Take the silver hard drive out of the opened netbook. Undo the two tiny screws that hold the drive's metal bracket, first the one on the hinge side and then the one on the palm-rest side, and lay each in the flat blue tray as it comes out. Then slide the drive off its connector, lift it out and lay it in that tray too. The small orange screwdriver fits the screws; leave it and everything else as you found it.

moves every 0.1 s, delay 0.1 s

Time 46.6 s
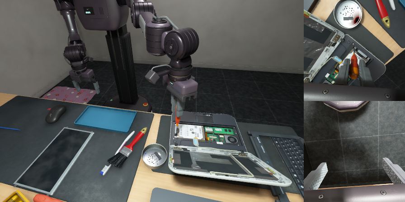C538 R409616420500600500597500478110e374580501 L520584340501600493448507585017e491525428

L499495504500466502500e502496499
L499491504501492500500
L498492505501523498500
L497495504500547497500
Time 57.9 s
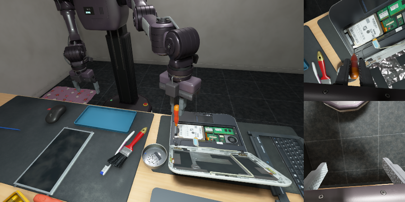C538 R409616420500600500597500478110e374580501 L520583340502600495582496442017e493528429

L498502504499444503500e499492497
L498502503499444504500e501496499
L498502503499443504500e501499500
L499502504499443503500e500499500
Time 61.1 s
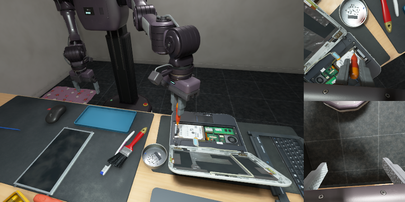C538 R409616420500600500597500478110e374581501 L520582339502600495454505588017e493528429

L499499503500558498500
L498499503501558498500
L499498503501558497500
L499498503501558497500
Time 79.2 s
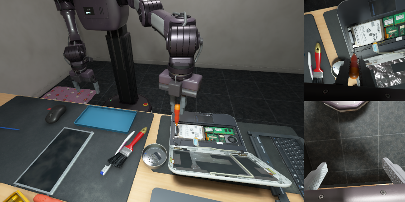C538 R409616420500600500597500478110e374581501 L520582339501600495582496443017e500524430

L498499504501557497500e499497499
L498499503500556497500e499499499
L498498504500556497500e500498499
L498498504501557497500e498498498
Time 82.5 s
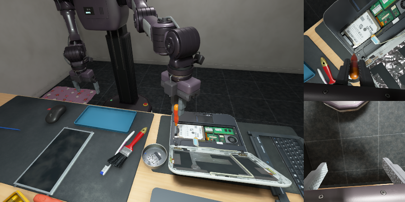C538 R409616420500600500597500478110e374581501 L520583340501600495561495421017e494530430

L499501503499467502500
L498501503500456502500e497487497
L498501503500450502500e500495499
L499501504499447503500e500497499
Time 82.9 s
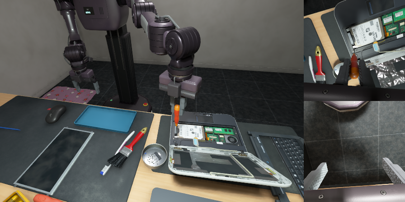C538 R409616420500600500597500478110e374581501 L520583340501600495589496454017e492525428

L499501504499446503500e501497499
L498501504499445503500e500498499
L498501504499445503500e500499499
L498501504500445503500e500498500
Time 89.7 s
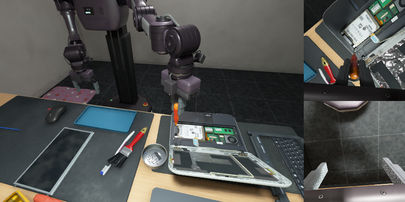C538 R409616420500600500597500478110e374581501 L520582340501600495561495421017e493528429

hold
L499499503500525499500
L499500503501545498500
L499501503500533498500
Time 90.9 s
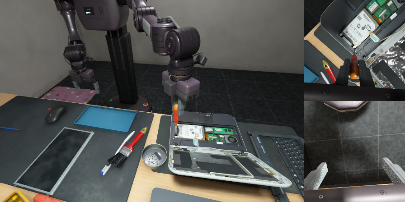C538 R409616420500600500597500478110e374581501 L520583340501600495560495421017e493528429

L498501504500445503500e500495499
L499501504499445503500e500497499
L499501504499444503500e500499500
L498501504499444503500e500498499
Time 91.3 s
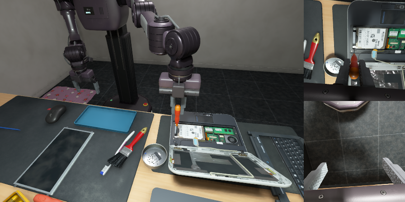C538 R409616420500600500597500478110e374581501 L520583340501600495599498489017e492525428

L498501504499444503500e500498499
L498501503500444503500e502498500
L498501503500445503500e501500501
L498501504499445503500e500501500
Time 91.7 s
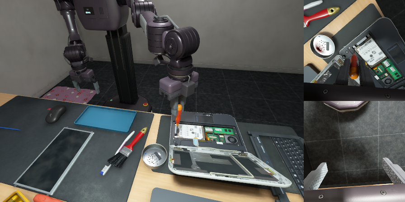C538 R409616420500600500597500478110e374581501 L520583340502600495574502567017e492525428

L498501504499444503500e500500500
L498502504499444503500e499498500
L498502504499445503500e501497499
L498502503499444503500e501497499
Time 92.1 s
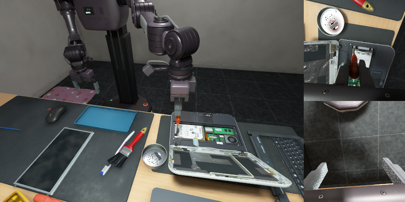C538 R409616420500600500597500478110e374581501 L520583340502600495500505600017e492525428

L499502503499444503500e500498500
L499502503499444503500e501498500
L499502503499445503500e501499500
L499502503499445503500e501500500
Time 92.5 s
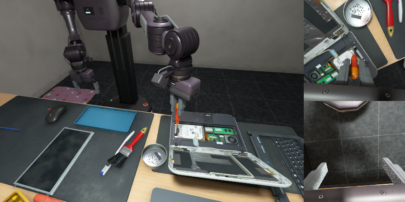C538 R409616420500600500597500478110e374580501 L520583340502600495426505567017e492525428

L499502503499444503500e502497499
L499502503499444503500e501495499
L499502503499448503500e500494499
L499502503499468502500
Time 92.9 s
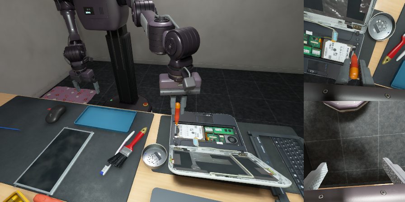C538 R409616420500600500597500478110e374580501 L520583340501600495401501490017e492524428

L498502503500488501500
L498502503500497500500
hold
hold
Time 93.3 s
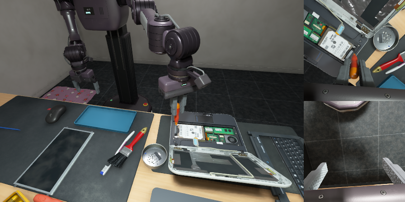C538 R409616420500600500597500478110e374581501 L520583340501600495408500462017e492522428

hold
hold
hold
L499498504
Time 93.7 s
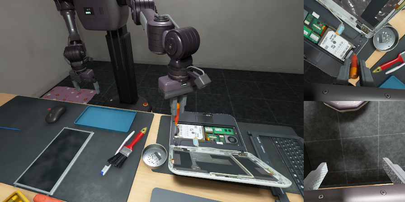C538 R409616420500600500597500478110e374581501 L520583340501600495408499462017e492522428

L499494504500504500500
L498494503500524499500
L498496504500545498500e503517505
L499498505501555497500e506519507
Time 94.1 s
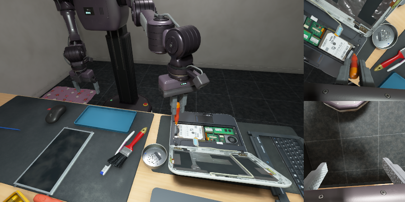C538 R409616420500600500597500478110e374581501 L520582339501600495403500477017e492524428

L499498504501556497500
L499498503500556498500
L498499503500556498500
L498499504501556497500
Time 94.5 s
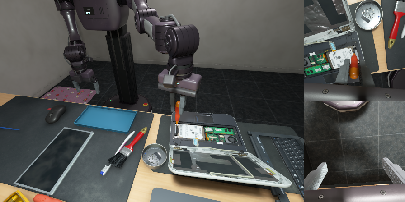C538 R409616420500600500597500478110e374581501 L520582340501600495419504558017e495532431

L499498503501556497500
L499498503501556498500
L499498503501556498500
L499498504501556498500
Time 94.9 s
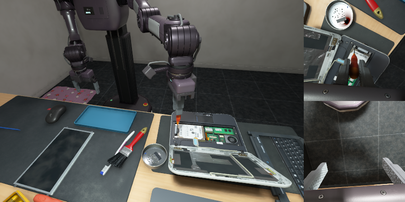C538 R409616420500600500597500478110e374581501 L520582340502600495491505599017e498530431

L499498504501556498500e504484498
L498498504500556497500e502491498
L498498504500556497500e501497500
L499498504501556497500e499498499
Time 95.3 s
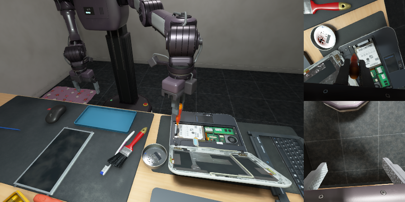C538 R409616420500600500597500478110e374581501 L520582340501600495570503571017e500524430

L498499504501556497500e498498498
L498498503501557497500e498499499
L499498503501557497500e498499499
L499498503501557497500e498498499
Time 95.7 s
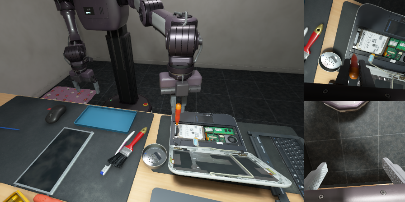C538 R409616420500600500597500478110e374581501 L520582340501600495600499493017e500524430

L499498503500556497500e499499499
L498498503500556497500e500498500
L498499504501557497500e499497499
L498499504501557497500e498500499
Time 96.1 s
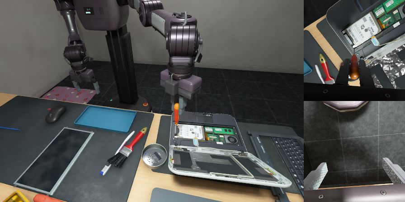C538 R409616420500600500597500478110e374581501 L520582340501600495560495420017e500524430

L498498503500557497500e499499499
L498498503500557497500e499498498
L499498504501557497500e499498499
L498498503501557497500e498498499
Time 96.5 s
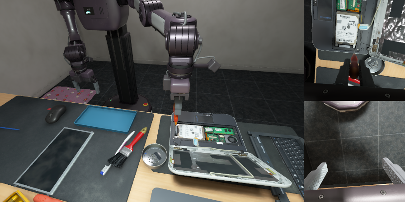C538 R409616420500600500597500478110e374581501 L520582340501600495478495403017e500524430

L498498503500557497500e500496499
L498499504500556497500e501495499
L499498504501549498500e500494499
L498498503500511500500e497501498
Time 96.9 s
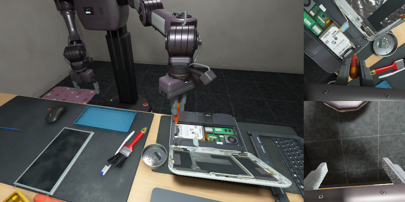C538 R409616420500600500597500478110e374580501 L520582340502600495411499454017e500523430

L498498503499471501500
L498499504499453502500
L499499504500449502500
L498499504500449502500
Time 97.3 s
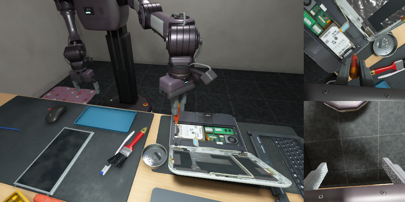C538 R409616420500600500597500478110e374581501 L520582340501600495424497436017e499528431

L498498504499449502500
L499499504499450502500
L499498503499453502500
L499498503499471501500
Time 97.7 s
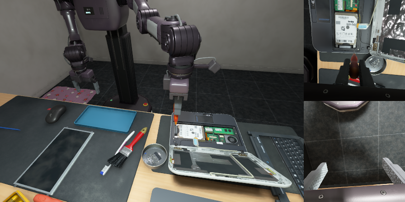C538 R409616420500600500597500478110e374581501 L520582340501600495491495400017e496532431

hold
L499498503500499500500
hold
hold
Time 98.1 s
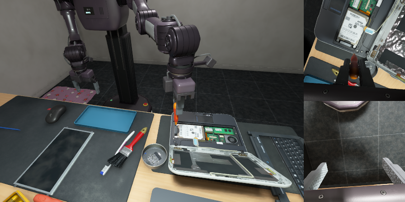C538 R409616420500600500597500478110e374581501 L520582340501600495518495402017e495532431

hold
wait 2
L499499502
hold
hold
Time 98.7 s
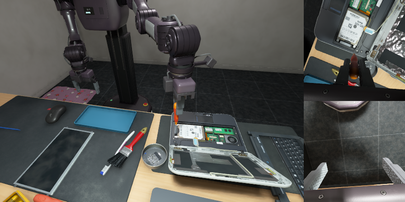C538 R409616420500600500597500478110e374581501 L520582340501600495517495402017e495531431

hold
L498500504
L498502504
L498503503
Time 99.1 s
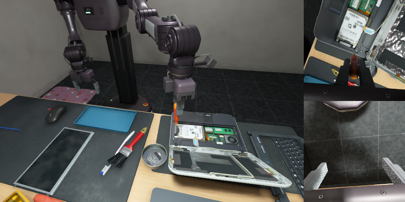C538 R409616420500600500597500478110e374581501 L520582340501600495517495402017e495532431

L498502503500498500500
L499501503500487501500
L499502503500473501500e495488495
L499502503499463502500
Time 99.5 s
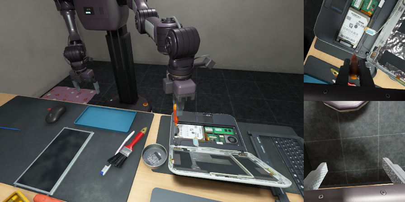C538 R409616420500600500597500478110e374581501 L520583340501600495525495403017e495531430

L498502503499458502500
L499501502500453502500
L499501503500448503500e500484496
L499502503499445503500e500499501
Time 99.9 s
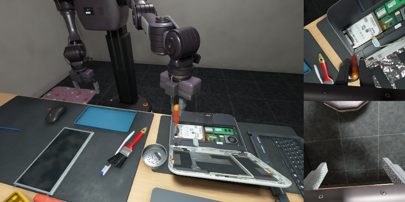C538 R409616420500600500597500478110e374581501 L520583340502600495577496436017e493525428

L499502504499443503500e499501501
L499501504499442503500e500500500
L498501503499442502500e499501500
L498502503499442502500e500500499
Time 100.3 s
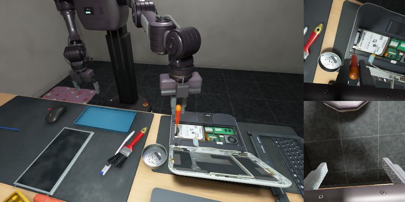C538 R409616420500600500597500478110e374581501 L520583340501600495599500516017e493525428

L499502503499442503500e500497500
L499502503499442503500e500497500
L499502503499442503500e500498500
L499502503499442503500e500499500
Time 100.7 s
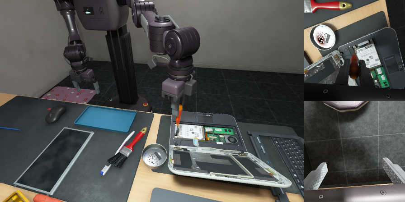C538 R409616420500600500597500478110e374581501 L520583340501600495551503586017e493525428

L499502503499442503500e500499500
L498502503499442503500e500499500
L498502503499442503500e500499500
L499502503499442503500e500499500
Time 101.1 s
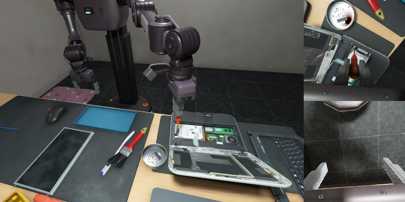C538 R409616420500600500597500478110e374581501 L520583340501600495467505594017e493525428

L499502503499442503500e501499500
L499502503499442503500e500499500
L499502503499442503500e500498500
L499502503499442503500e499497500
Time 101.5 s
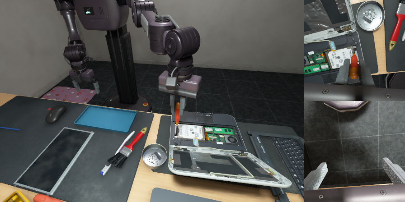C538 R409616420500600500597500478110e374581501 L520583340501600495406503535017e493524428

L499502503499446503500e501492498
L498502503499466501500
L498502503500488500500
L499502503500498500500
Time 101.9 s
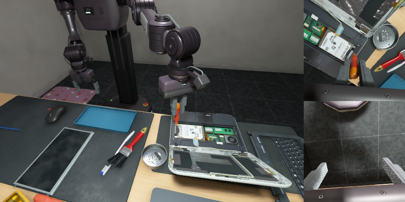C538 R409616420500600500597500478110e374581501 L520583340501600495407500464017e492523428

L499502503
hold
hold
L499501503
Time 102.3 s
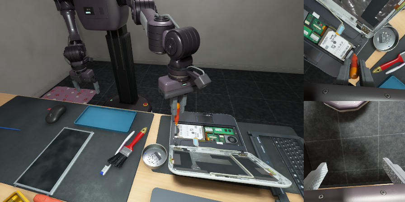C538 R409616420500600500597500478110e374581501 L520583340502600495408500462017e492522428

L499500503
L499498503
L499496503
L498495503
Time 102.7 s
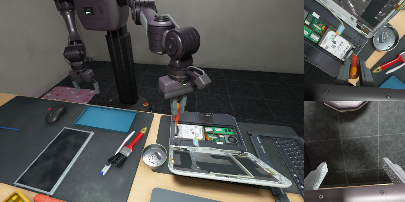C538 R409616420500600500597500478110e374581501 L520583339501600495408500462017e492522428

L498494504
L498494504
L499495504
hold
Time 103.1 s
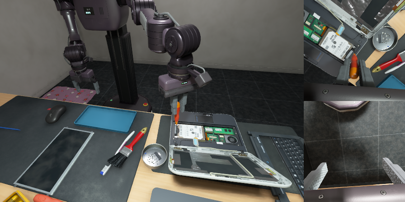C538 R409616420500600500597500478110e374581501 L520582339501600495407499462017e492522428

hold
hold
hold
L498498505
hold
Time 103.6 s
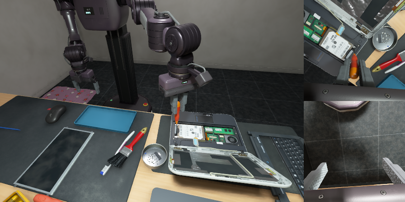C538 R409616420500600500597500478110e374581501 L520581339501600495407499462017e492521427

L498499505
hold
hold
hold
